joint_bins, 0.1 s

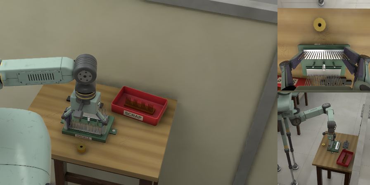R joints -19 98 80 112 78 96 105, 581 -273 26, 0 0 -100, 34 94 0, 110. Torso joints 528. Base. Camera -457 -253 1065, 75 -13 -65, -12 -99 7

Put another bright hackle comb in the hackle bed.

128 128 128 128 128 128 128 255 128 128 128 128
